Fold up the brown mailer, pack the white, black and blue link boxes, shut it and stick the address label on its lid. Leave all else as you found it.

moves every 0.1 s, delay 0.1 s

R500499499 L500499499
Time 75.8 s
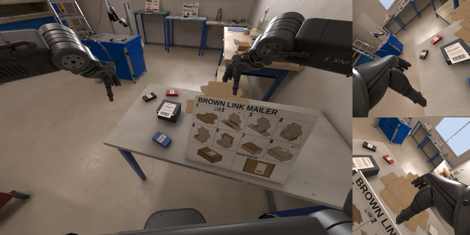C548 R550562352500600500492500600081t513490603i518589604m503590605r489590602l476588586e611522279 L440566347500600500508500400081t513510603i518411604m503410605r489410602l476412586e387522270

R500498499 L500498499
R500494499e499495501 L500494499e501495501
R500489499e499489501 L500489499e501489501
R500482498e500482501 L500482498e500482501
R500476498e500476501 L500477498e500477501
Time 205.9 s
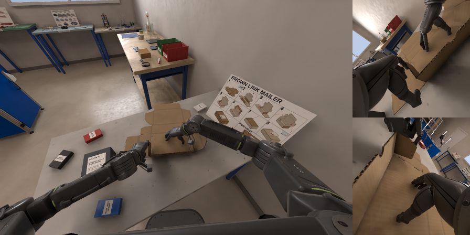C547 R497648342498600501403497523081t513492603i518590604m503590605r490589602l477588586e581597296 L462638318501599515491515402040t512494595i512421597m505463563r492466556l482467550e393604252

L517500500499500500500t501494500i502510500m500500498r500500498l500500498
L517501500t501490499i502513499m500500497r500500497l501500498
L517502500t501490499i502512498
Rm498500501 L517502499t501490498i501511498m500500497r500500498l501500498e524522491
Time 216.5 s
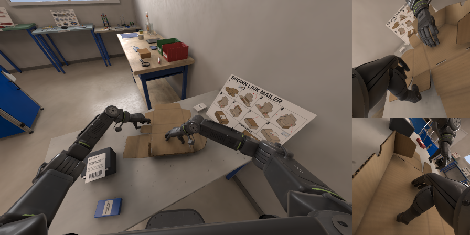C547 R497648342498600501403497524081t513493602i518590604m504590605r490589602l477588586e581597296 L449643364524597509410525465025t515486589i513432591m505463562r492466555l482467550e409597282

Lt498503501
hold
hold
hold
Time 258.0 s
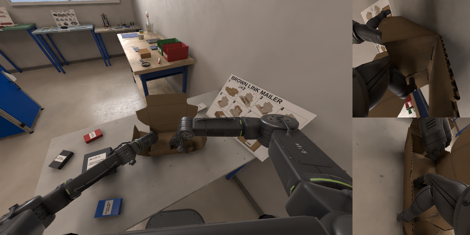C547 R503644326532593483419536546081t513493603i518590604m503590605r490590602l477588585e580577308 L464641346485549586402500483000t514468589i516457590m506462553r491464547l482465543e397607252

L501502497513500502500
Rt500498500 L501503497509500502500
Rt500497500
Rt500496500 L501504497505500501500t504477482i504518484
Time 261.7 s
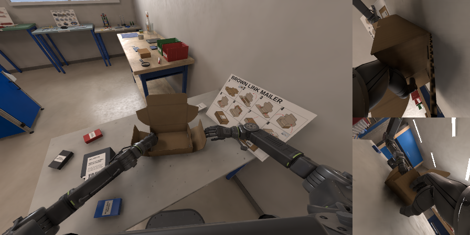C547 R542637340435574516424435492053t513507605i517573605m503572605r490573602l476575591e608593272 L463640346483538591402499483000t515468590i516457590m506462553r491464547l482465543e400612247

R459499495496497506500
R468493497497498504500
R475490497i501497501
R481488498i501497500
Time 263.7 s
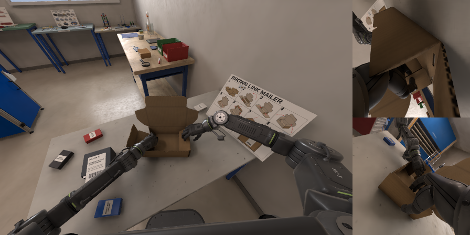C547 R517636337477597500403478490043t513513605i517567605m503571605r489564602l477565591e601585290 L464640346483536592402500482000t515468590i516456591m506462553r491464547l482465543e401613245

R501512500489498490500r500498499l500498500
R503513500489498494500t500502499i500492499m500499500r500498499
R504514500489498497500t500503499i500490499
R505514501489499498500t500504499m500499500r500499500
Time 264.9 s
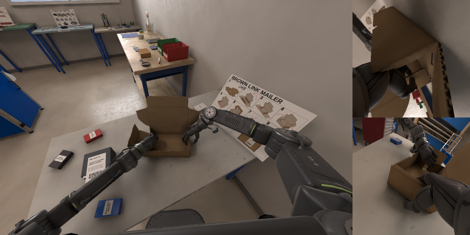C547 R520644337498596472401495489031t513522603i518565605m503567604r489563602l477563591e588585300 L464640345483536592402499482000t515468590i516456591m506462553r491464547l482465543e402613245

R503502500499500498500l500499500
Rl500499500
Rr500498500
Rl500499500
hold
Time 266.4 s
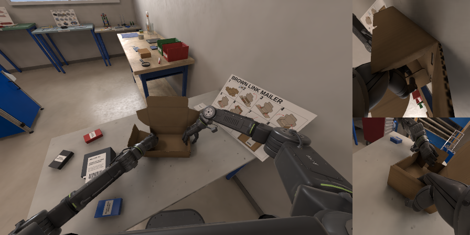C547 R520645337500596471401497490022t513528602i518562606m503563605r489560602l477560591e588585300 L464640345483536592402499482000t515468590i516456591m506462553r491464547l482465543e402613245

R493501480t501512494r500496499l500498500
R495501489t503520489i498478492m500492498
Rt503522488m500492499l500498500
Rt503525485i497478492m500493499r500498500l500498500
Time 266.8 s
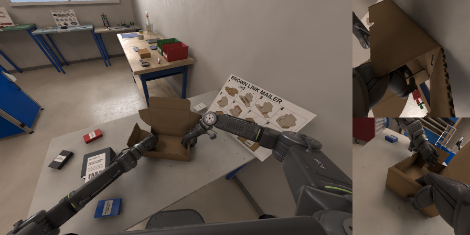C547 R517645331498596472400498501005t515535600i520552604m503554602r490555601l477557592e593585297 L463640345484536592401499483000t515468590i516456590m506462553r491464547l482465543e400613245

Rt501528483i492477491m500495500r500498500
Rt501529481i493477490r500498500l500498500
Rt503531480i498474489m501493498r500497500l500498500
Rt504532478i498472487m501492497
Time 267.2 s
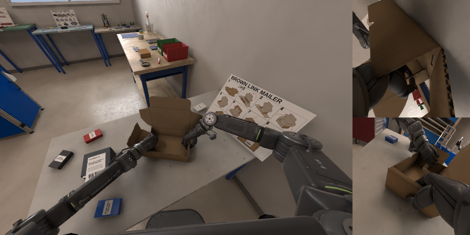C547 R516645330498596471400498501003t515535601i517551606m503550603r490553601l477555592e593585297 L463640345485536592401499484000t515468590i516456590m506462553r491464547l482465543e400612246

hold
Rt504533476i497472486r500497500l500498500
hold
R499503500
R500502504500499500500t504533477r500497499l500498500
R501502510500497500500
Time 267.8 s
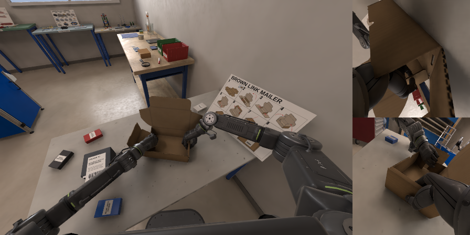C547 R516644330497596471400498501003t515535601i518550606m504549603r490549601l477552591e593585297 L464640345485536592401500484000t515468590i516456590m506462553r491464547l482465543e400612246

R502502517500496500500
R504503521500495500500l500498500
R505503524500494500500
R505503524500494500500
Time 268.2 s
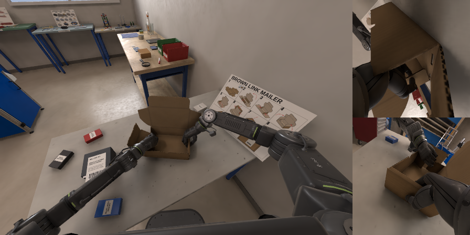C547 R517644335498596471400497497003t515536601i518551607m504551604r490550601l477550592e590585299 L464640346484536592401499483000t515468590i516456590m506462553r491464547l482465543e401613246

R505503521m500490496l500498500
R504503517500497500500
hold
R503503506m501489495l501496499
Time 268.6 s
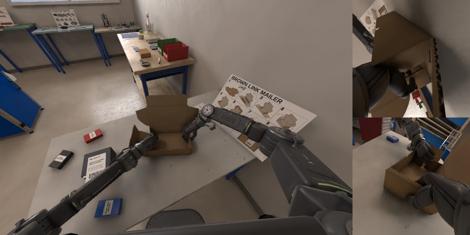C547 R518644342500595470400497491003t515536601i519551607m503551604r489551601l477551592e584585302 L464640346483536592402499482000t515468590i516456591m506462553r491464547l482465543e402613246

hold
hold
hold
R501506499499501500500 L500501499
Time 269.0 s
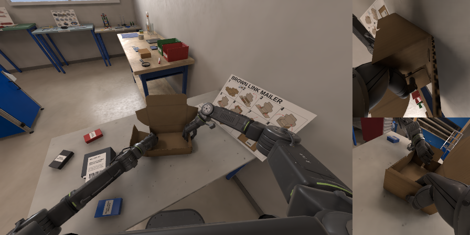C547 R518644343500595470401497490003t515536601i519551607m504551604r489551602l477551592e583585303 L464640346483537591402499482000t515468590i516456591m506462553r491464547l482465543e401613246

R499510498499502501500t502526484i497475489m500491496r501496499 L500500499t503481487i504516486
R499513497498502502500t500519490i498479492m500493497r501497500l501497499 L500498499t502485490i503513490m500500499
R499516497499501502500t500514494i498481493m499496499r500498500l500497499 L500497499t501488493i502510492
R500518497t500511495i499483493m499497499l500498500 Lt501490494i502508494
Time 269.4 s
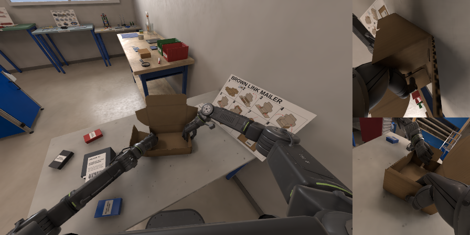C547 R517645343498595470401495491003t515535601i518550607m504550604r490551602l477550592e582586303 L463640346483537591402499482000t515468590i516456591m506462553r491464547l482465543e401613246

R501519497t500510497i500485495m500498500 Lt500492495i501507495
R502519496t499509497i496487495m500499500 L501498499t500493496i501506496
R502520496498501499500t498509497i496489496e494505501 Lt500494496i501505496
Rt499509497m500501500l500499500 Lt500494497i499504497
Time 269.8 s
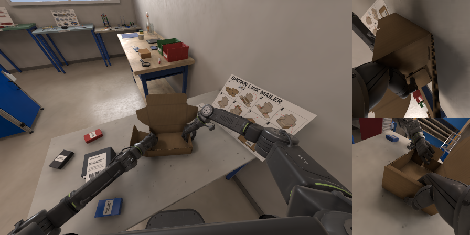C547 R517647343497596472401495491005t515530603i519547606m504549604r490549602l477548592e582587303 L464640346483535592402499482000t515468590i518456591m506462552r491464547l482465543e402613246

R503517497496501499500t499509497i499490496
Rt499509497 Lt500495497
Rt498508497l502499500
Rt498508498i499492497 Li501503497
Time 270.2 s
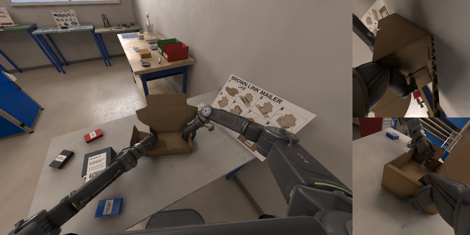C547 R517648344499597474401496491006t516529603i518546606m504550604r490549601l475547592e582586304 L464640346483535592402500482000t515468590i516456591m506462552r491464547l482465543e402613246

Lm500500501
Rl502499500
Li500503498
R504512496494501500500 Lt500496498
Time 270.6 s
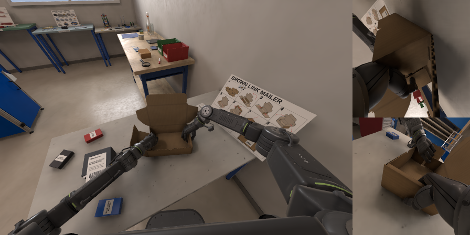C547 R517648344499597474401496491007t515529604i518546606m504550604r490549601l475546592e582586304 L464640346483535592402500482000t515468590i517456590m506462553r491464547l482465543e402613246

R504508495494501499500
R504503495494500498500t499504499i500496499l501499500
R504499496t501500500i500499500l501500500
R504495497t501499500i500500499m500501500r500501500l500501500
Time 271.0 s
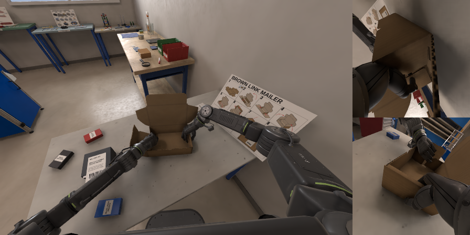C547 R517647343500596473400498491007t514529604i518547606m504550604r490549601l475546592e583586303 L464640346483535592402500482000t515468590i516456590m506462553r491464547l482465543e402613245

R503492498497501501500t501498500i500501499m500502500r500502500l500502500
R501486498500501501500t500499500i500499499m500501500r500501500l500500499
R501478495504501502500t500499500i500499500m500501500r500501500l501501500
R500470492508501502500t500494500i500505499m500506500r500506500l500505500
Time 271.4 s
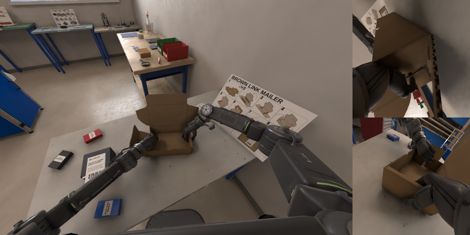C548 R518645341501596471400498491010t515527604i518549606m504551604r490550601l475548592e583585302 L464639345483535592402499482000t515468590i516456590m506462553r491464547l482465543e401613244

R501462490512501502500t499493500i499512499m500507501r500508500l502509500
R501459489513500502500t499495500i499511499m500505501r500506500l501508500
R501460489513500501500t498495501i500509500m500506501r500507501l501509500e526480491
R500469491510500501500t499496501m500504501l501508500e519482494
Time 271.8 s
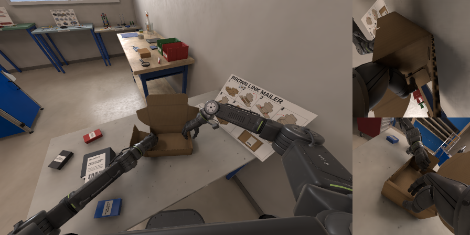C548 R518633339499599485400498491025t514521604i517560605m504557605r490557601l476556592e592580299 L464640345483535592402499482000t515468590i516456590m506462553r491464547l482465543e401613244

R500481494i500501500e510489497
Rt499498500
hold
hold
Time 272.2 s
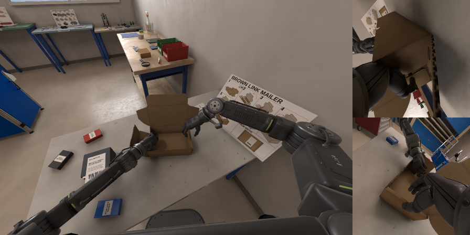C548 R518626338498600492400498491031t513518605i517562605m504561605r490562602l477563592e597576298 L464640345483535592402499482000t515468590i516456590m506462553r491464547l482465543e401613244

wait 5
R501499499
hold
hold
hold
R492499499501502500500t500498500i500502500m500503500r500503500l500503500
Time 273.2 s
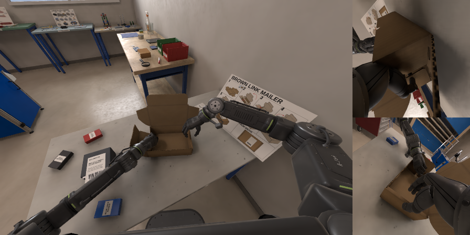C548 R518626338498600492400497491032t513517605i517562605m504561605r490562602l477563592e597576298 L464640345483535592402499482000t515468590i516456590m506462553r491464547l482465543e401613244

R484499498502504500500
R478499498502505499500t500495500i500505500m500505500r500505500l500505500
R477500498502505499500t500498500i500502500m500502500r500502500l500502500
R479503498502505499500t500494500i500506500m500505500r500505500l500505500
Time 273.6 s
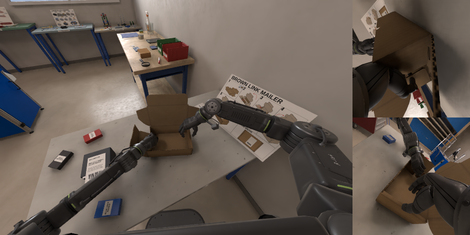C548 R513626337498600493400498495039t512514605i517565605m503565605r490566602l477567592e596576298 L464640345483535592402499482000t515468590i516456590m506462553r491464547l482465543e401613244

R481506498502506499500t500498500i500502500m500502500r500502500l500502500
R484511499503506499500t500494500i500506500m500506500r500506500l501504500
R486515500503506499500t500498500i500501500m500502500r500502500l500501499
R488518500503505499500t500493500i500506500m500506500r500506500l500506499
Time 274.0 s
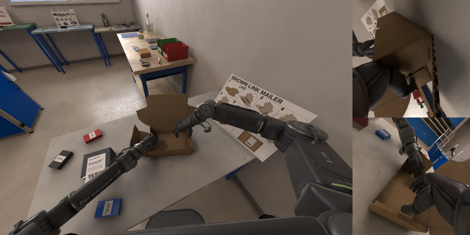C548 R508629337500600496400500502048t512509605i517570605m503570605r490570602l477571592e592577300 L464640345483535592402499482000t515468590i516456590m506462553r491464547l482465543e401613244

R489520501502505500500t500498500i500502500m500502500r500502500l500502500 Lt499496498
R490521501502506499500t500493500i500507500m500507500r500507500l500504499
R491523501503506499500t500498500i500502500m500502500r500502500
R492532500t500495500i500505500m500505500r500505500l500505498e490513500
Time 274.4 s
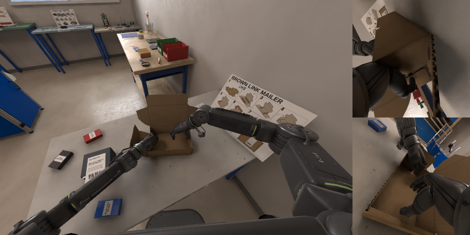C548 R504635338500600498400501508058t512504605i517575605m503575606r489575603l477575592e590580301 L464640345483535592402499482000t515468590i516456590m506462553r491464547l482465543e401613244

R494540500502503500500e489516499 L500499499501501500500t499497498i500502499
R496536500 L500498499498502499500t500499500i500501500
R498526500 L500498500495504499500t500501500i500499500
R499515499 L500497500493505498500t500502500
